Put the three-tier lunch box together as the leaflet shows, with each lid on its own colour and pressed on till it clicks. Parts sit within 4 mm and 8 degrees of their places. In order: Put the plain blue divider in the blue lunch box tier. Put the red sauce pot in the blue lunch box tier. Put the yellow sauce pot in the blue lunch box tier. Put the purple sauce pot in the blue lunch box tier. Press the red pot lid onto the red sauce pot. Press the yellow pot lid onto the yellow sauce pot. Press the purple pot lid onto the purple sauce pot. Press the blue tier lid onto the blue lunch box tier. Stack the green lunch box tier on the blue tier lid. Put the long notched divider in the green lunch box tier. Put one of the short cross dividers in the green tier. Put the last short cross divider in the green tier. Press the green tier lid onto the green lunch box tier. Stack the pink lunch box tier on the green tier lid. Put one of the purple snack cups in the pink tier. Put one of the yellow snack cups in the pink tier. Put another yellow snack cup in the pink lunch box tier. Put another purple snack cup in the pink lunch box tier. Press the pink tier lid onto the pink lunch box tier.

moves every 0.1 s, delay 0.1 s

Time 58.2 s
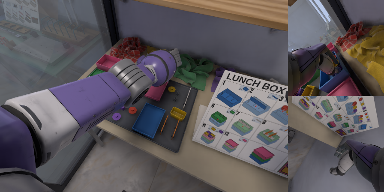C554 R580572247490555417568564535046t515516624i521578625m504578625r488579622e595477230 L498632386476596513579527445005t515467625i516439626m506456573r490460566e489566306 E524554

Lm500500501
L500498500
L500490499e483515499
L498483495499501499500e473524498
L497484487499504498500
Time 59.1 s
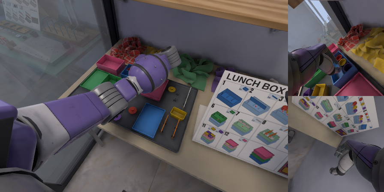C554 R580572247490555417568564535046t515516624i521578625m504578625r488579622e595477230 L496624375482597514573522436005t515468625i515438626m506457574r490460566e466587298 E524554

L488500451495513495500e455526473
L488502448495514495500e455521471
L488504447494515496500e457517469
L488506448494514496500e460513469
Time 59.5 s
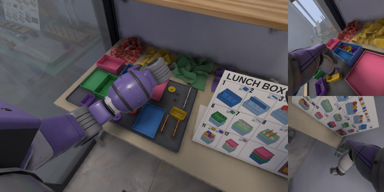C554 R580572247490555417568564535046t515516624i521578625m504578625r488579622e595477230 L491624353492599510560513421006t515468625i515438626m506457574r490460566e446597285 E524554

L489508453494513496500e464508471
L491510460495511497500e469505474
L493513470496508498500
L496514482497505498500
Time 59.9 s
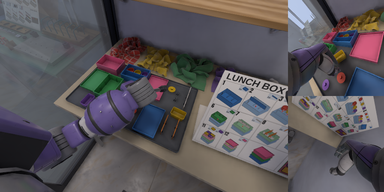C554 R580572247490555417568564535046t515516624i521578625m504578625r488579622e595477230 L487628333498600504544504410006t515468625i515438626m506457574r490460566e432600274 E524554

L498508492
L499503498
hold
hold
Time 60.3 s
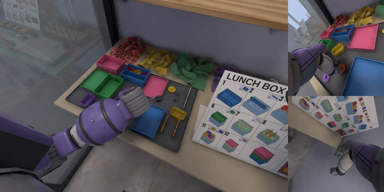C554 R580572247490555417568564535046t515516624i521578625m504578625r488579622e595477230 L486631330500600502541502409006t515468625i515438626m506457574r490460566e430600272 E524554

L500505500
L500510500500500501500
L500511500
L500510500
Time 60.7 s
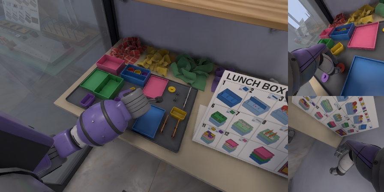C554 R580572247490555417568564535046t515516624i521578625m504578625r488579622e595477230 L486634330499600502541502409006t515468625i515438626m506457574r490460566e431600271 E524554

L500506500
hold
L500501500t500497500i501505500
Lt500494500i501507500
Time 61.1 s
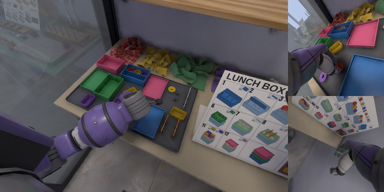C554 R580572247490555417568564535046t515516624i521578625m504578625r488579622e595477230 L486636330499600502542502409006t515468625i515438626m506457574r490460566e431600271 E524554

Li501508500
Lt500493499i500507499
Lt501495498i501506497
Lt501492497i502509496m500500497r500500497
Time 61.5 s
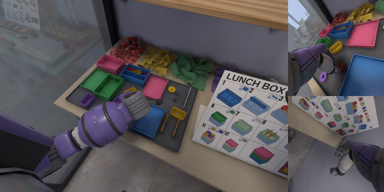C554 R580572247490555417568564535046t515516624i521578625m504578625r488579622e595477230 L486636330499600502542502409001t515466625i516443627m506457574r490460566e431600271 E524554

hold
Lm500500497r500500497
Lm500500497r500500497
hold
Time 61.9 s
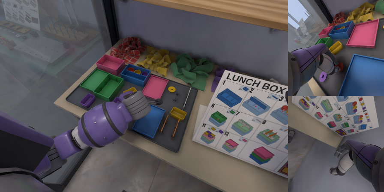C554 R580572247490555417568564535046t515516624i521578625m504578625r488579622e595477230 L486636330499600502542502409001t515466624i516443626m506456571r490460563e431600271 E524554

Lm500500497r500500497
L500499500
L500490500m500500497r500499498
L500480502
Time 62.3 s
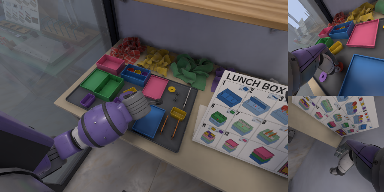C554 R580572247490555417568564535046t515516624i521578625m504578625r488579622e595477230 L486635330499600501541502409001t515466624i516443626m506456567r490460559e431600271 E524554

L500476510
L499478520e504494519
L498482530e504491524
L496486539
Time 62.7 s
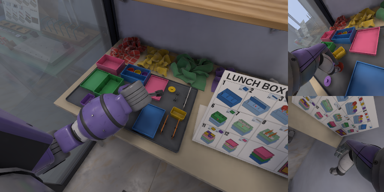C554 R580572247490555417568564535046t515516624i521578625m504578625r488579622e595477230 L485626336499600502541502409001t515466624i516443626m506456566r490459558e433598279 E524554

L496489546
L496491550
L496492553
L496493553
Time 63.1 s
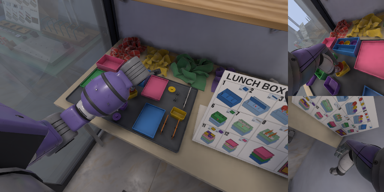C554 R580572247490555417568564535046t515516624i521578625m504578625r488579622e595477230 L484621357499600501542502409001t515466624i516443626m506456566r490459558e438593290 E524554

L495494554
L495496553
L496499549e514480525
L497502544
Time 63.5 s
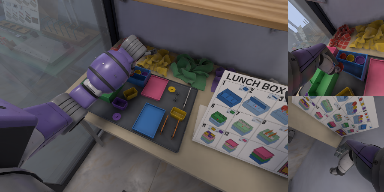C554 R580572247490555417568564535046t515516624i521578625m504578625r488579622e595477230 L482619380499600501542501409001t515466624i516443626m506456566r490459558e445585302 E524554

L497507533
L499511520
L500508510
hold
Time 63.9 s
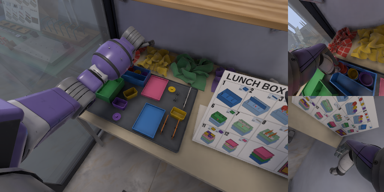C554 R580572247490555417568564535046t515516624i521578625m504578625r488579622e595477230 L481622393499600501542501409001t515466624i516443626m506456566r490459558e450580307 E524554

hold
L499504500500500497500
L498507500500501494500
L498513499
